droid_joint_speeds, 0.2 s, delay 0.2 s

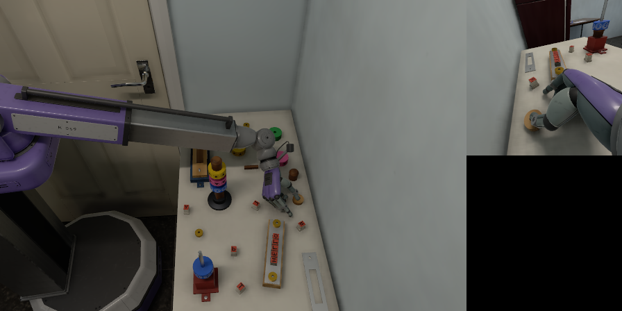R joints 2 72 291 -60 -70 160, 850 -198 17, 60 -40 -69, -56 -83 -1, 28, tips 19 15 122, 15 80 123, 6 36 87, -9 31 78, -18 32 70. Torso joints 710. Base. Camera 590 -755 982, 8 63 -77, 99 -15 -2

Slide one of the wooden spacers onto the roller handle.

[-0.14, 0.09, -0.078, 0.03, -0.11, -0.02, 0.72, 0.004, -0.003, 0.000, 0.000, 0.000, 0.000, 0.000, 0.000, 0.000, 0.000, 0.000, 0.000, 0.000, 0.000, 0.000, 0.001, 0.000, 0.000, 0.00]
